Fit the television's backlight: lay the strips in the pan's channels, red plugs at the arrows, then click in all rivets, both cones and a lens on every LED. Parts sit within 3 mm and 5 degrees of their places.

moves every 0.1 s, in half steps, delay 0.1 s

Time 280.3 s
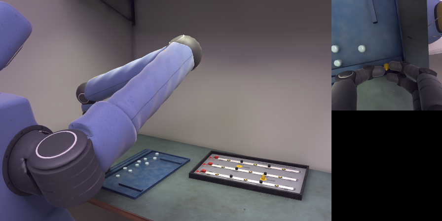C515 R425657575500600500423500436004t500484659i515513660m485509659e514528530

hold
R498496499
R498494499i500496498
R496492499
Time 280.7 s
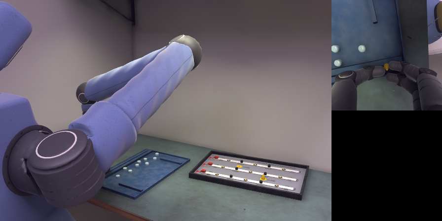C515 R425656575500600500423500436004t500485659i515513661m485509659e514528530

R496492499
R498494499
hold
hold
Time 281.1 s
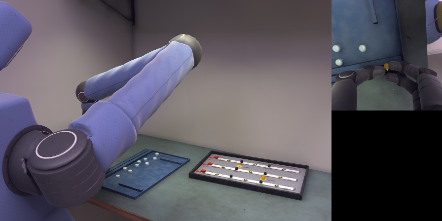C515 R425655575500600500423500436004t500485659i515513661m485509659e514527529

hold
R496492499t500504498i500494497m500498500
R498486499t500505497i500493496m500498499
R502476501t500506497m500497499
R510468501
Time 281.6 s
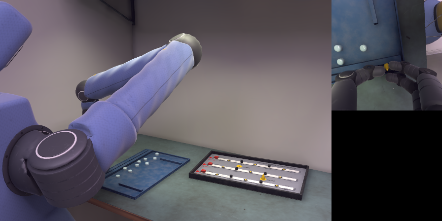C515 R425654575500600500423500436003t500485659i515513661m485508659e514526529

R536462504i500492496
R564462507500502500500e547478459
R589470510500504500500e557482451
R597482510498504499500e561492451
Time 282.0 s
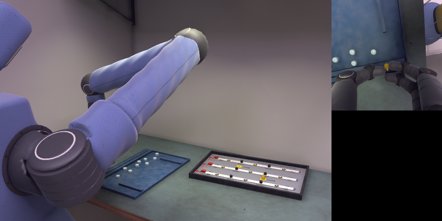C515 R433647576500600500423500436002t500485659i515514661m485506658e521521523

R598490513498506499500e558502454
R600494513501508498500e558506454
R600496513501510498500e554508455
R600498513501510498500e550508456
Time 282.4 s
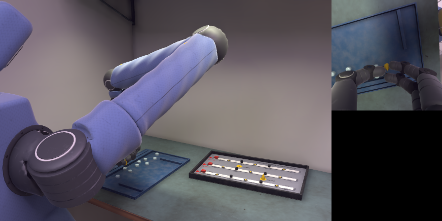C515 R453644579499600499421499439002t500485659i515514661m485506658e534521512

R600498513501510498500e547508457
R600498513501508498500e545508458
R601498511500508500500e540510459
R598498513500510500500e535510462
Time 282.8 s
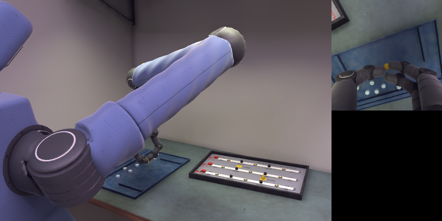C515 R479644582500600500416500446002t500485659i515514661m485506658e544522501

R600496513501510498500e532510465
R600496513501510498500e529510469
R600498513501510498500e527510470
R600498513501508498500e523510475
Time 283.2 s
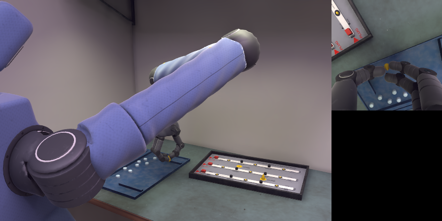C515 R502645584499600499412499452002t500485659i515514661m485506658e552523493

R599496511501508498500e521510477
R598496513501510498500e518512480
R600496513501510498500e514512485
R600496513501508498500e513512489
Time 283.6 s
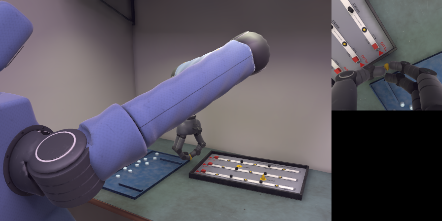C515 R525645587499600499409499458002t500485659i515514661m485506658e556525487

R600496513501508498500e510514492
R598498513501510498500e507514498
R600498513501510498500e506516502
R600500513501508498500e502516507
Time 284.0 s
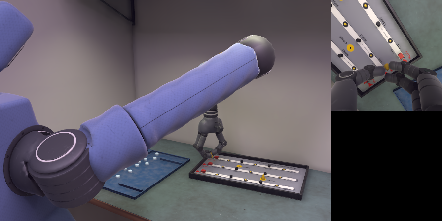C515 R548645590499600499407499464002t500485659i515514661m485506658e558527485

R596508512
R592516511501504496500
R572528510
R548536507
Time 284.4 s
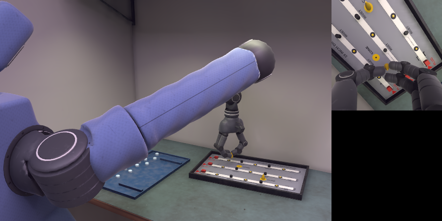C515 R570647592499600499405499469002t500485659i515514661m485506658e559531486

R522534502501500498500
R502524499
R496510499
hold
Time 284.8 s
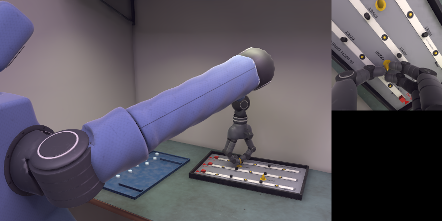C515 R577655593500600499405499469002t500485659i515514661m485506658e560536488

hold
hold
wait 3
R494504498
R494510498
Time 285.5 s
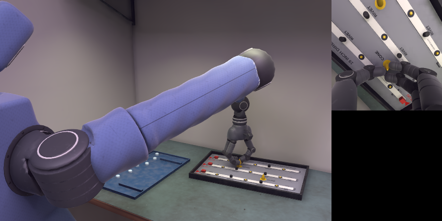C515 R577655593500600500405500469002t500485659i515514661m485506658e560536488

R496510499
R496508499
Rt500505498i500491495
hold
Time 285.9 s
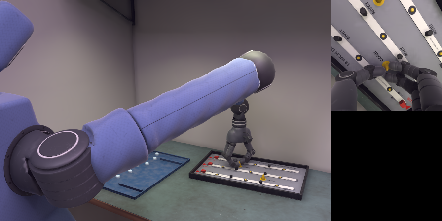C515 R576658593500600500405500469002t500485659i515513661m485506658e560538489

hold
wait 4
Rt500503499i500496498
Rt500499500i500499500
Rt500498500i500502500m500502500
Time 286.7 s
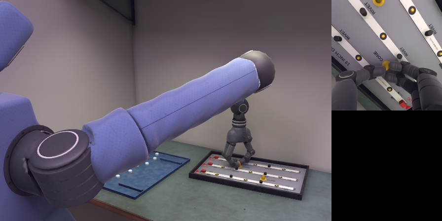C515 R576658593500600500405500469002t500485659i515513661m485506658e560538489

Rt500497500i500503500m500503500
R499498498t500496500i500505500m500505500
Rt500495500i500506500m500510501
Rt500497499i500504499m500510501
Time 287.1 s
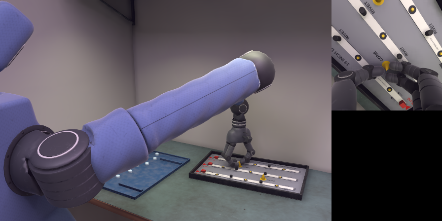C515 R576658593500600500405500469007t500482659i515516661m485508658e560538489

hold
Rm500504501
Rm500502501
R498492499
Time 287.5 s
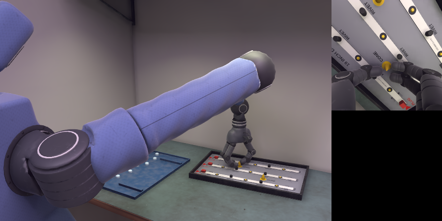C515 R576658593500600500405500469017t500479658i515519660m485518659e560538488

R498482499
R496472499
R493466496e494484500
R488472490
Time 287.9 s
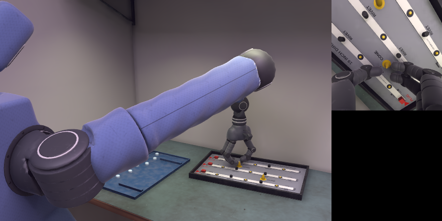C515 R576654593500600500405500469017t500479658i515519660m485518660e560536488

R482488483
R484506483
R492522492
R500528500
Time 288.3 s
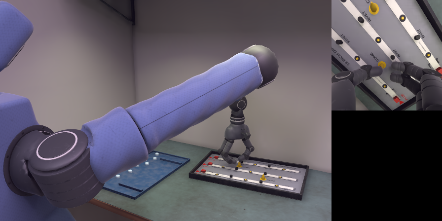C515 R574653590500600500405500469016t500480657i515519660m485518660e561534485

R500532500
R498530499t500497505
Rt500495508
Rt500494510
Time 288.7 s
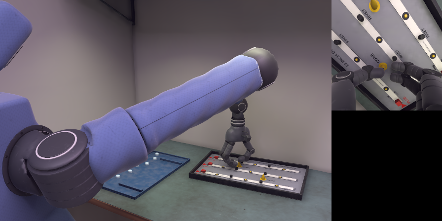C515 R575656591501600501405501469012t500484651i515519660m485518660e561536485

Rt500492511
Rt500491513
R495518496t500486513i500502500m500503500
R495506496t500485514
R492492498t500483514
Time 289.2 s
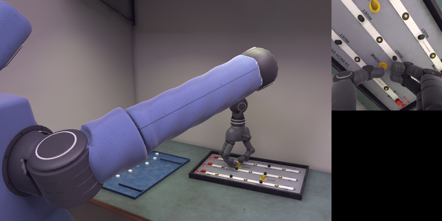C515 R575655591501600501405501469014t500483654i515520660m485520660e561536485

R490474497t500484512
R475466499t500485510
R447466498499498502500t500497501e494482500
R419470494500496500500t500507494e491478502
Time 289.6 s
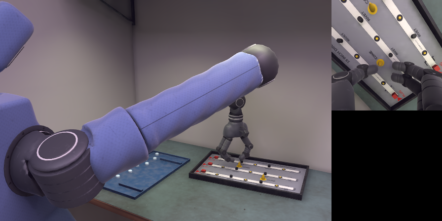C515 R571650591500600500405500469032t500467667i515521660m485521660e561533485

R402478496500494500500t500510492
R393488497500490500500
R393496497498488499500
R393500495498488501500e486496521
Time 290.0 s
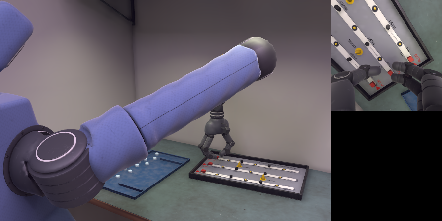C515 R549646590501600500407501463023t500476659i515521660m485521660e559528484

R393500495499488502500e483494522
R393498497499488502500
R391496497499486502500
R393496497499486502500
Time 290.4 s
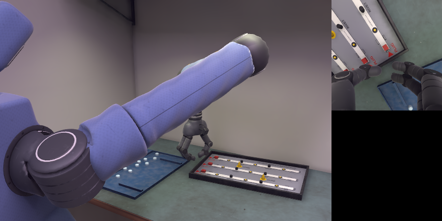C515 R526647590501600500411500455022t500476659i515521660m485521660e555526489

R395498496499488502500e474496532
R393498495500488500500
R393498497500488500500
R393498497499488502500
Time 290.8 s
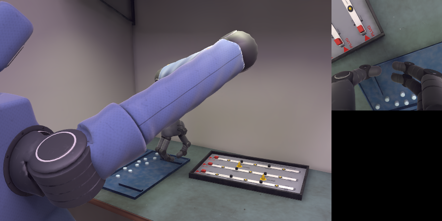C515 R503647590501600500416501446022t500476659i515521660m485521660e550524496

R393498497499486502500e464498542
R393498497499486502500e459494543
R393498497500488500500
R393502495500490500500
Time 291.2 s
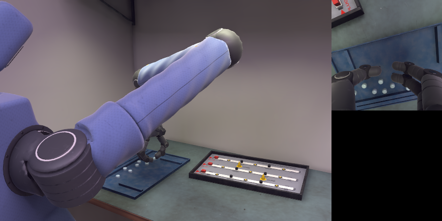C515 R479647589500600500421500438022t500476659i515521660m485521660e541523505

R397506496499492502500
R414516497499494502500e462514541
R434528498e470518535
R459532499
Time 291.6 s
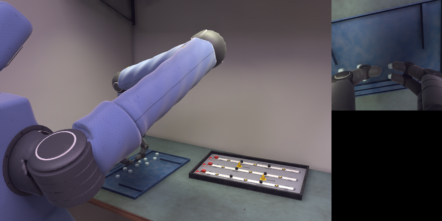C515 R461649589500600499425500434022t500476659i515521660m485521660e531524515

R482528499
R496518499
hold
hold
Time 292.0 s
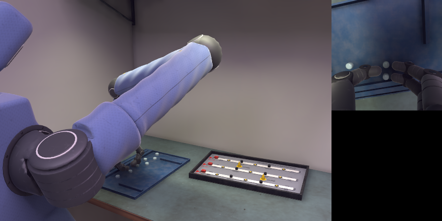C515 R456655589500600499425499434022t500476659i515521660m485521660e529528519

hold
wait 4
R498506501
R496512505
R497516503
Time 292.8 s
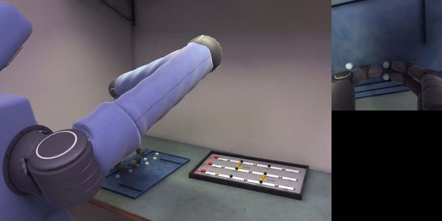C515 R455656589500600500425499434022t500476659i515521660m485521660e529528520

R498514501
R498508499
hold
R497498497
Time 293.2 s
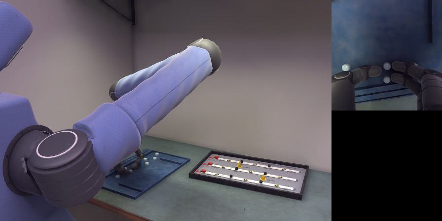C515 R456659590500600499425499434022t500476659i515521660m485521660e529530521

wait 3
R498498499
hold
hold
Rt500504499i500495500m500495500
hold
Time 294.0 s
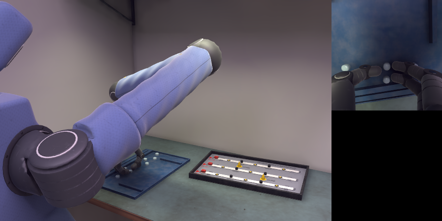C515 R455659590500600500425499434022t500476659i515521660m485521660e529531521

hold
Rt500503500i500495500m500495500
Rt500503500i500495500m500495500
Rt500503500i500495500
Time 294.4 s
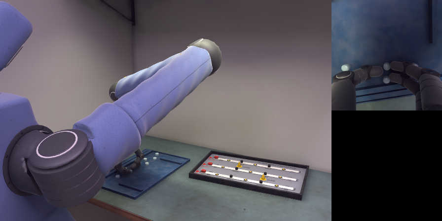C515 R455659590500600500425499434014t500480658i515516660m485516660e529531521

Rt500504500i500495500m500495500
Rt500499500i500500499m500495500
Ri500500499m500495500
Rt500502499i500498499m500501500
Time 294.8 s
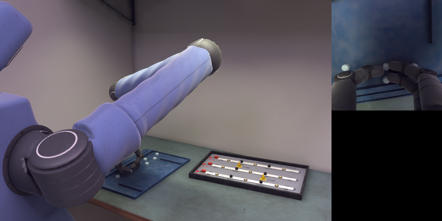C515 R455659590500600500425499434008t500482659i515514661m485511660e529530521

Rt500503498i500497499m500501499
hold
Rt500503499
hold
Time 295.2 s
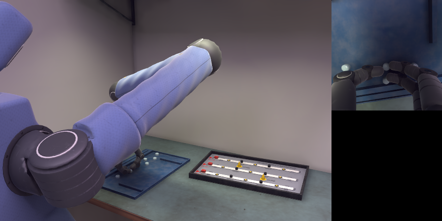C515 R455659590500600500425499434008t500482659i515514660m485510659e529531521

R498490499
R498478499
R505464497
R520454495
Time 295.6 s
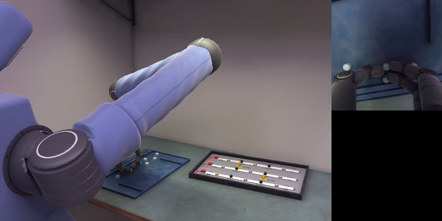C515 R455657590500600499425499434007t500482659i515514661m485510659e529529520

R544452491e527470464
R572462487e540476453
R592472484e553486444
R596484483e555496445
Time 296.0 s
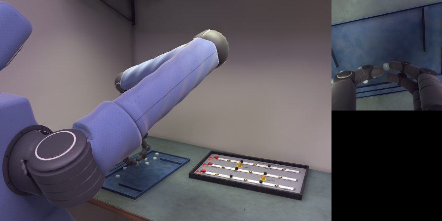C515 R463649588500600500425500434007t500482659i515514661m485510659e535523512

R598490484e552500446
R598494482e548502447
R598496482501498498500e546504446
R600496482e544506446
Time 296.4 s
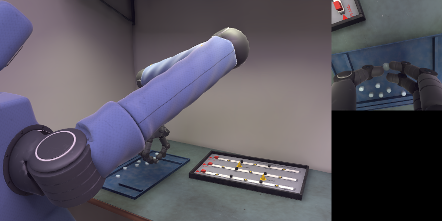C515 R488646584499600500425499434007t500482659i515514661m485510659e546522499

R600496482e541506449
R600498482e539508451
R598498482e534508453
R600498482e531510455
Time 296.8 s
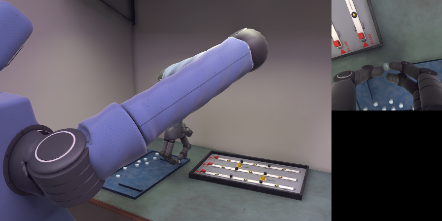C515 R508646581500600500425500433007t500482659i515514661m485510659e555523487

R598496484500500500500e529508456
R598496482
R600496482
R600496482
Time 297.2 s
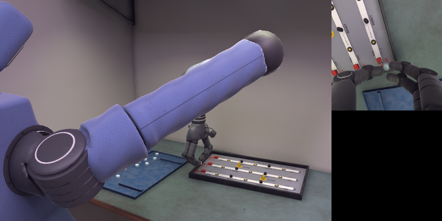C515 R533646576499600500426499433007t500482659i515514661m485510659e562524476

R598496484e516506471
R598498482
R598496484
R600498482
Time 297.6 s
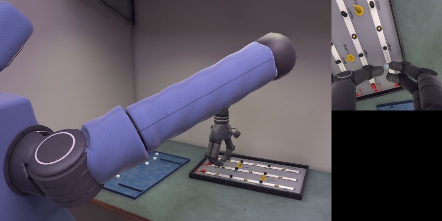C515 R556646572499600500426499433007t500482659i515514661m485510659e567525467

R600496484e508506486
R598496482
R598496484501498498500
R598498482
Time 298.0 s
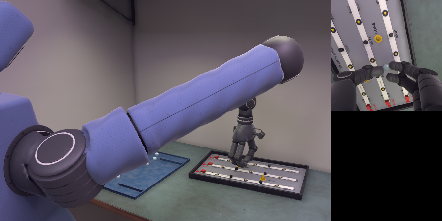C515 R579646568499600500426499433007t500482659i515514661m485510659e569527463

R598502484
R598508484
R581516485e509538513
R559526489e511546511
